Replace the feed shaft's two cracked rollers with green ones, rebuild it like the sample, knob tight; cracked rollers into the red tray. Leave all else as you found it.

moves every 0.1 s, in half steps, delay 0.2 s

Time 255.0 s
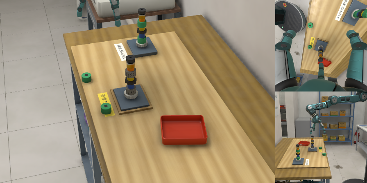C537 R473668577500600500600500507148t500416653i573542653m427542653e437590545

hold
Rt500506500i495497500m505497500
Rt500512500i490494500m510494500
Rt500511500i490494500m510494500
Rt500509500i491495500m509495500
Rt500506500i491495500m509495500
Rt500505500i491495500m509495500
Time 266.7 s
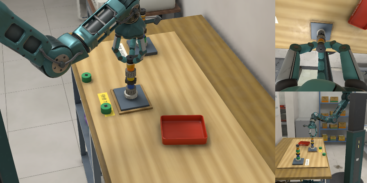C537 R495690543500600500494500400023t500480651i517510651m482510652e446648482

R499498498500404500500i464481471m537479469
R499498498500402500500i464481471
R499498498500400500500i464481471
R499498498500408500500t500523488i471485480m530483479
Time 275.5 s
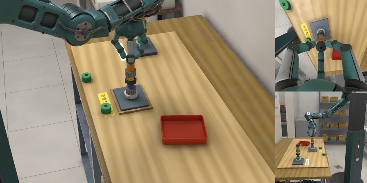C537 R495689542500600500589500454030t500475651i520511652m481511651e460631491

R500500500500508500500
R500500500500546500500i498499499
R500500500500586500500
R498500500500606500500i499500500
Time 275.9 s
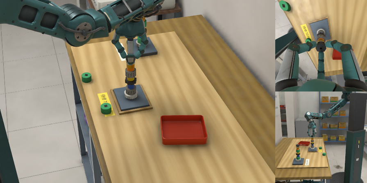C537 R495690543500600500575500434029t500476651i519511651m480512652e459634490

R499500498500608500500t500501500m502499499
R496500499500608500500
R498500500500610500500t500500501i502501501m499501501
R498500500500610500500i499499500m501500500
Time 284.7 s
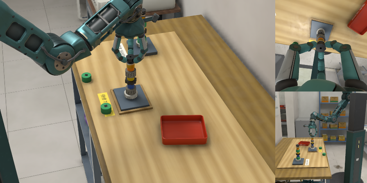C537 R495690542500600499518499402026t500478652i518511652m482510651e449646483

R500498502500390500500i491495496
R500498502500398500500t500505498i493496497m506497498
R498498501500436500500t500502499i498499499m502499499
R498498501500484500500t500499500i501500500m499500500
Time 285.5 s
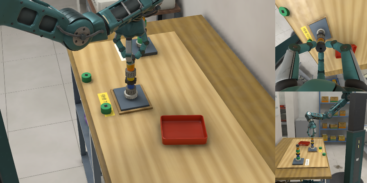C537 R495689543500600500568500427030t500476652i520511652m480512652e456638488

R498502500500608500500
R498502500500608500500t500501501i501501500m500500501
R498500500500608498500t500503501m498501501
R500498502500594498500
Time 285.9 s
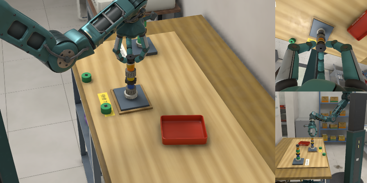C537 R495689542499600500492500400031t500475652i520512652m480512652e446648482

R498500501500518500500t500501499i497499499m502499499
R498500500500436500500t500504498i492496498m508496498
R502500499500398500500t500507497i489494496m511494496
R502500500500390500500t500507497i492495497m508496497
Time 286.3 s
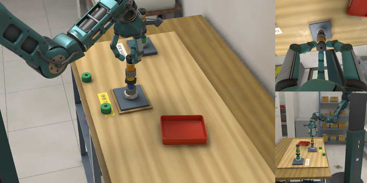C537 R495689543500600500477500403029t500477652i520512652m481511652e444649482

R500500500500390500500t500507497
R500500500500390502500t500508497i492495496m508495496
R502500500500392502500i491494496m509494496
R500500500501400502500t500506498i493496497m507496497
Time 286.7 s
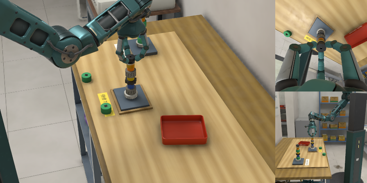C537 R495689542501600500557499418026t500478652i519511652m482510651e454640486

R500500500502436500500t500502499i498499499m502499499
R500500500500484500500t500499500i501500500m499500500
R500500500498542500500t500499500i501501500m499501500
R500500500498588500500t500498500i502501500m499501500
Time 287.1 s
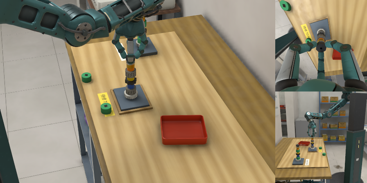C537 R495689543500600500588500452028t500477652i519511652m482511652e460632491

R498500500500606500500
R498500500502608500500t500499500
R498500500502608500500
R498500500500610500500t500502501i499499501m501499501
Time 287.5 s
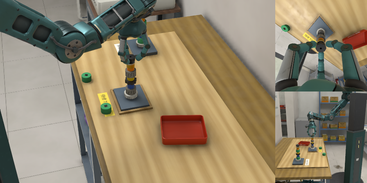C537 R495689542500600500533500406031t500475652i521512652m480511652e451644484

R498500501498610500500t500504501i497498501m502499501
R500500502500594498500t500499500i500500501m500500501
R500500500500516498500t500503498i496498498m504497498
R499500498500434500500t500506497i492496496m508495496
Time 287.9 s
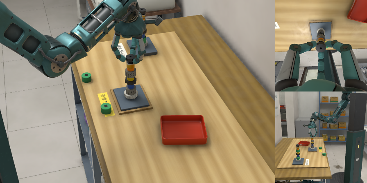C537 R495689543500600500456500410030t500476653i520512653m481511653e443650482

R500500498500398500500t500508497i490494495m510494495
R502500500500392500500
R502498500500390502500
R502498500500390502500
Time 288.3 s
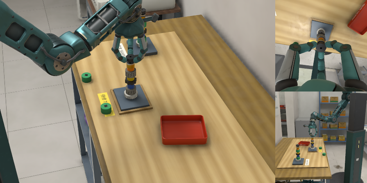C537 R495689542501600499527499404026t500478652i519511652m482510652e449646483

R501498502501390502500
R501498502501396502500t500505498i494496497m506496497
R500498502501434502500t500501499i498499499m502499499
R500498502500482500500t500499500i501500500m499500500
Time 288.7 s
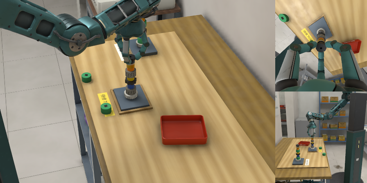C537 R495689542500600500583500444026t500478652i519511652m482510652e459633490

R500498502500540500500t500499500i501501500
R500498502500586500500t500498500i502501500m499501500
R499500498500606500500
R499500498500610500500
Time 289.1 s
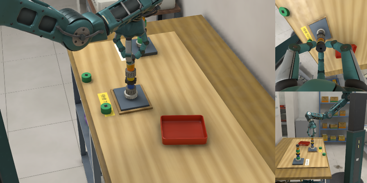C537 R495689543500600500568500427030t500476652i520512652m480511652e457638488

R498500500500610500500t500501500
R498500501500608500500t500501501i499499501m499500501
R498502501500608500500t500499500i499500500m501499500
R498500500500594500500t500503499i495497498m506497498
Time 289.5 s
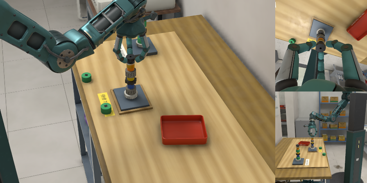C537 R495689542500600500492500400031t500476652i521512652m480512652e446648482

R498500500500516500500t500507497i490494495m511494495
R500500500500434500500t500508497i490494495m512493494
R502500500500398500500t500505498i492495497m508495496
R502500500502392500500t500504499i494496498m507496498
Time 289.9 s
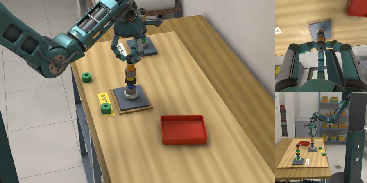C537 R495689542500600499478499403026t500478651i518511651m482510651e445649482

R502498500502392500500t500505499i493496497m508496497
R500500502500390502500t500506498i492495496m509495496
R500500502500390502500i491495496m510494495
R500500502500398502500t500505498i493496497m507496497
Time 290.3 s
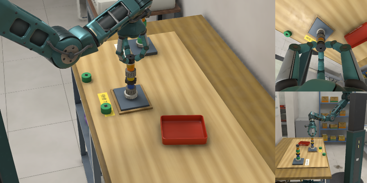C537 R495689542501600500556499417026t500478651i518510651m482510652e454641486

R500498502500436502500t500501499i498499499m502499499
R498498501500476502500t500499500i501500500m499500500
R498500501500494500500t500499500i501501500m499501500
Rt500498500i502501500m499501500
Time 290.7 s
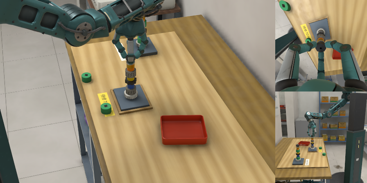C537 R495689542500600500588500453028t500477651i519511651m481511652e460631491

hold
Rt500499500
R500500500500508502500
R500500498500546500500t500501500
R499500498500586500500
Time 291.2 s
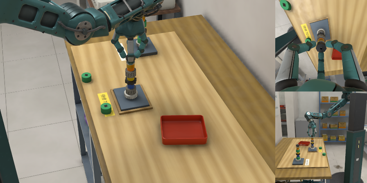C537 R495689543500600500588500452032t500475651i521512651m479512652e460631492

R497500497500606500500m501499499
R498498500500608500500
R498500500500608500500t500499500i501501500m498501500
R498502500500610500500t500500501i500500501m501499501
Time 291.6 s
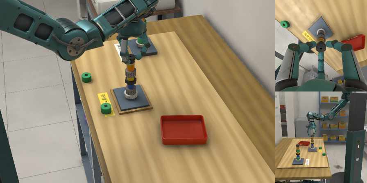C537 R495689542500600500542500409030t500476651i521512651m480512652e451644484

R498502500500610500500t500498501i498499501m499501501
R500500502500594500500
R498498501500516500500t500502500i498499499m503498499
R498500500500434500500t500506498i495497497m508496497
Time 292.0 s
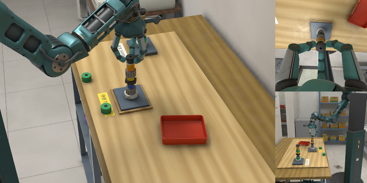C537 R495689542500600500463500407031t500475652i520512652m479512653e443650482

R500500498500398500500t500509497i491495495m511493495
R502500500500392500500t500508497i490494496m509495496
R501498502500392500500
R501498502502392500500i491495496
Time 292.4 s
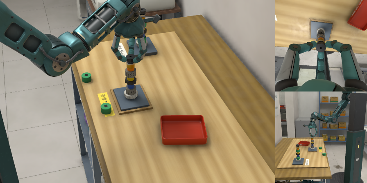C537 R495689542500600499508499400026t500477652i519511651m483510651e449646483

R500498502501390502500
R500498502500398502500t500505498i493496497m506497497
R498498501500436502500t500502499i498499499m502499499
R498498501500484500500t500499500i501500500m499500500
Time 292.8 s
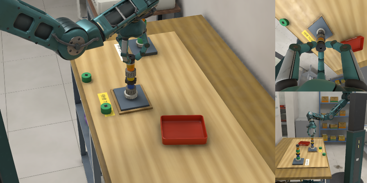C537 R495689542500600500578500438026t500477652i519511652m483510651e459633490

R498498501500540500500t500499500i501501500
R498500501498586500500t500498500i502501500m499501500
R498500500498606500500
R498500500500610500500
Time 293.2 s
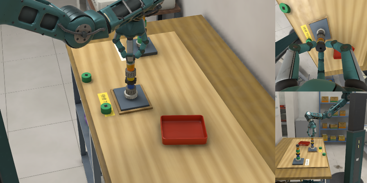C537 R495689543500600500576500434029t500476652i520511652m481511652e457637488

R498502500500610500500t500501500
R498502500500610500500t500501501i499499501m501500501
R498500500500608498500t500504501i497498501m499501501
R500500500500592498500t500499500i499500500
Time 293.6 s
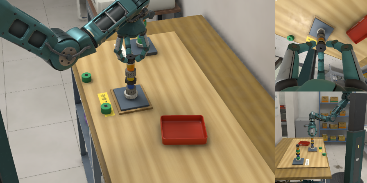C537 R495689542499600499502499400031t500475652i521512652m480511652e446648482

R500500500500516500500t500504498i496498498m505497498
R498500500500436500500t500506497i492495496m509495496
R500500500500398500500t500508497i490494495m511494495
R500500500500392502500i492495496m507496496
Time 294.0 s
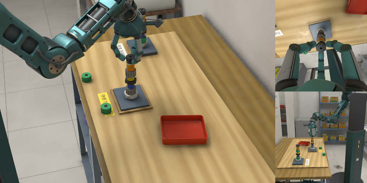C537 R495689542500600500468500405028t500477652i520511652m482511652e445649482

R500498500500392502500i491495496m508495496
R500498500502392500500
R500498500502392500500
R498498500500398500500t500505498i494496497m506496497
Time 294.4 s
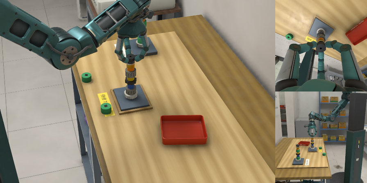C537 R495689542500600499547499412026t500478652i519511652m482510651e455640486

R498498500500436500500t500502499i498499499m502499499
R498498500500484500500t500499500i501500500m499500500
R498498500500542500500t500498500
R498500500500588500500t500498500i501501500m499501500
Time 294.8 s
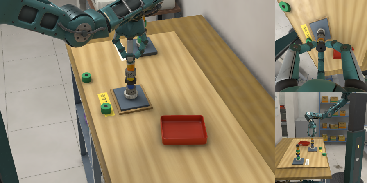C537 R495689543500600500588500453027t500477652i519511652m482511651e460632491

R499500498500606500500t500499500
R500500500500608500500
R500500502500608500500m499501500
R500500500500608500500t500498501i499499501m501500501
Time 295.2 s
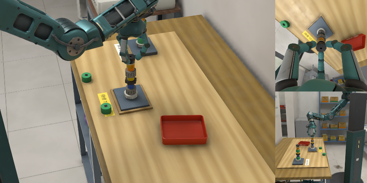C537 R495689542500600499542500409031t500475652i521512652m480511652e452644484

R498500500500608498500t500501500i499499500m501499500
R498500500500594498500t500504499i494497498m506497498
R498500501500518500500t500508497i491495495m510494495
R498500500500436500500t500508497i490494495m510494495
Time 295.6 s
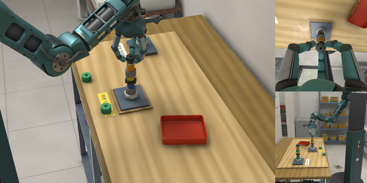C537 R495689542500600500464500407030t500475652i520511652m480511652e443650482

R500500500500398500500t500508497m509495496
R500500500500390500500t500507498i492495497m507496497
R500498500500390502500i491495496m508495496
R500498500500392502500
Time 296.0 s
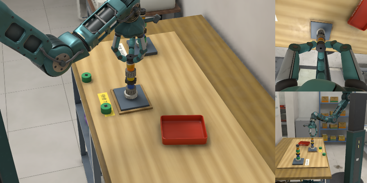C537 R495689542500600499518499402026t500477652i518511651m482510651e449646483

R500500500502392500500t500507497
R500498500502400500500t500505498i493496497m506496497
R498498500500436500500t500502499i498499499m502499499
R498498500500484500500t500499500i501500500m499500500
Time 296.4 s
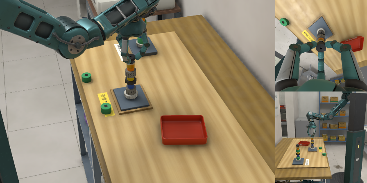C537 R495689543500600500584500445026t500477652i518511651m482510651e459633490

R498500500500542500500t500498500i501501500
R500500500500588500500t500498500i501501500m499501500
R499500498500606500500t500499500
R498500500500608500500
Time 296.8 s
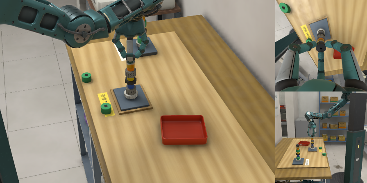C537 R495689543500600500575500434030t500476652i520512652m481511652e457638488

R498500501500610500500
R500500500500610500500t500501501i499499501m500500501
R498500500500608500500t500503501i498499501m502499501
R498500501500592498500t500504501
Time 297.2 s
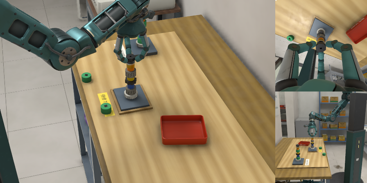C537 R495689542500600500502500400031t500475652i520512652m480511651e446648482

R498500501500516498500t500502499i497499499m503498499
R498500500500436500500t500504497i493496496m506497496
R500500498500400502500t500507496i489494494m509495495
R502500499500392500500t500506497i491495495m506496496
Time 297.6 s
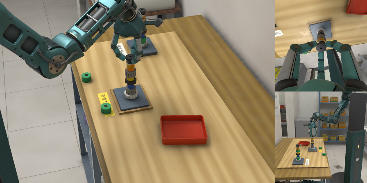C537 R495689543500600500468500405028t500477653i520511653m482511652e444649482

R502498500500390500500t500506497i491495495m507496497
R501498502500390500500i491495496
R501498502501392502500t500506498
R501496502501400502500t500504499i493496497m505497498
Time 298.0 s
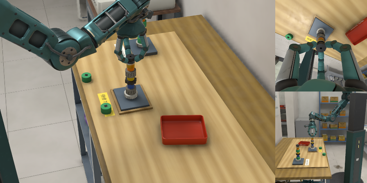C537 R495689542501600499547499412026t500478651i519511651m483510651e454641486

R500496502500436502500t500501499i498499499m502499499
R500498502500476500500t500499500i501500500m499500500
R498498501500494500500t500499500i501501500
Rt500499500
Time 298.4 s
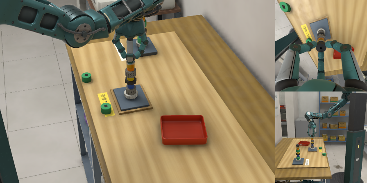C537 R495689542500600500589500454028t500477651i519511652m481511651e460631491

hold
hold
R502500500498546500500
R502500500498592500500
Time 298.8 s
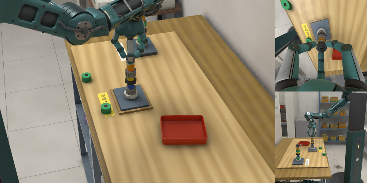C537 R495689543500600500589500454030t500476651i521512652m481511652e460631492

R499500498500610500500t500501500
R497500497500610498500m501499499
R496500499500608498500
R500500502500608500500t500498501i499499501m498501501
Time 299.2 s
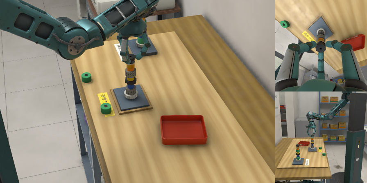C537 R495689542500600499542499409030t500476651i520512652m480511652e451644484

R500500502500608500500i497498501
R500500500500594500500
R498500500500522500500i495497499
R498500500500446500500t500504499i495497498m504497499
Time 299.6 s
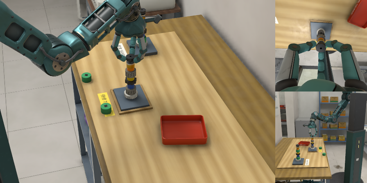C537 R495689543500600500463499407031t500475652i519511653m479512652e443650482

R500500500500412500500t500508497i490494495m510494496
R500500502502404500500t500511495i486492492m514492493
R500500502502402500500t500510496m511494495
R500500502500404500500m509495495
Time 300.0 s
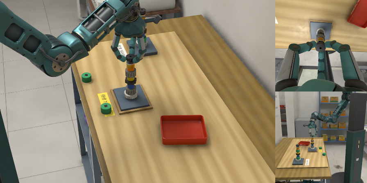C537 R495689542500600500509500400025t500477652i517510652m483510651e448647483

R499498504500404500500
R497498503500412502500
R498496501500444502500
R498494501
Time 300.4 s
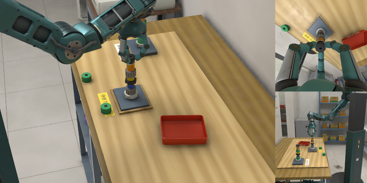C537 R495689542500600500566500425025t500477651i517510652m483510651e457637488

R496494501
R496494499t500507497i490494495m507496497
Rt500508496i489493494m509495496
R498498501t500509497i488492494
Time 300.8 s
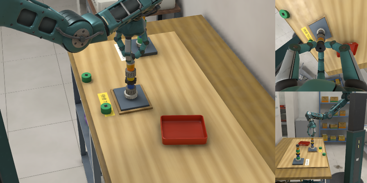C537 R495688542500600500578500437025t500477652i517510652m483510651e458635489

R498498501i488492494
Ri488492494
R498496501
R498486501
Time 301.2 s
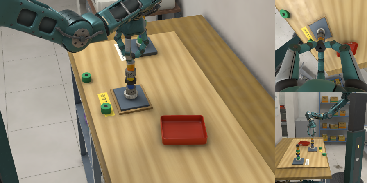C537 R495688543500600500578500437025t500477652i517510652m483510651e458635489

R498472500
R499464494500506500500t500508496i491494495m507496497
R501462488500510500500t500506497i493495496m505497498
R503476478500518500500i493495496
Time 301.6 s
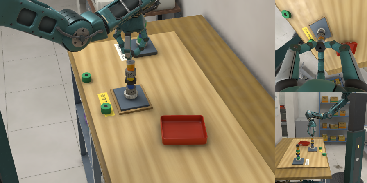C537 R495683543500600500577500437025t500477652i517510652m483510651e458635489

R505492470500528500500i493495496
R507500463500534500500i493494497
R507502461500536500500i493494497
R505502460498538500500i493494497
